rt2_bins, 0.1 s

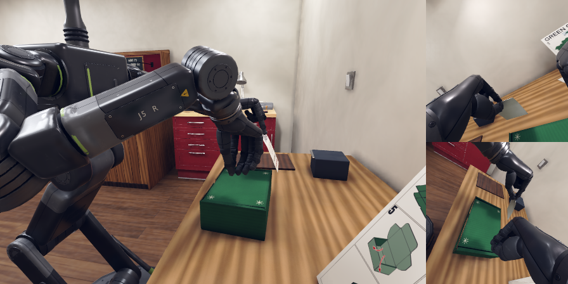R 502 -186 1012, 0 0 -100, 39 92 0, 0, tips 15 41 124, 21 50 126, 4 49 125, -12 51 121, -28 53 109. L 563 -20 1060, 60 -7 -80, -80 -7 -59, 0, tips 16 -39 124, 17 -50 125, 6 -45 62, -10 -43 56, -22 -42 51. Base. Camera 555 -633 1189, -20 95 -25, 98 21 -2

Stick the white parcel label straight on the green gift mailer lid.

0 133 128 127 128 128 136 255 128 128 128 128 128 128 128 128 128 128 128 128 128 128 128 117 112 128 126 128 130 254 128 128 128 128 128 128 128 128 128 128 128 128 128 128 128 128 128 128
